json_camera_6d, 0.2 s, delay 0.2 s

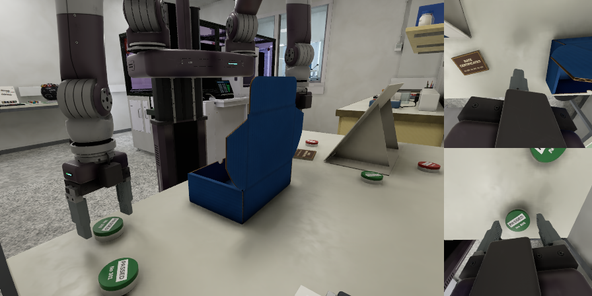R -222 135 439, 2 96 27, -50 24 -83, 76. L 223 -50 717, 1 96 29, -81 18 -56, 0. Base. Camera 283, -2 -96 -28
{"right": {"position": [-0.222, 0.135, 0.439], "rotation": [0.867, 0.120, -0.484, -0.499, 0.240, -0.833], "gripper": 0.076}, "left": {"position": [0.223, -0.050, 0.717], "rotation": [0.588, 0.226, -0.776, -0.809, 0.182, -0.560], "gripper": 0.000}, "base": [0.000, 0.000, 0.000]}

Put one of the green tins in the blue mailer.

{"right": {"position": [-0.221, 0.150, 0.444], "rotation": [0.866, 0.120, -0.484, -0.499, 0.241, -0.833], "gripper": 0.076}, "left": {"position": [0.223, -0.050, 0.717], "rotation": [0.588, 0.226, -0.776, -0.808, 0.182, -0.560], "gripper": 0.000}, "base": [0.000, 0.000, 0.000]}
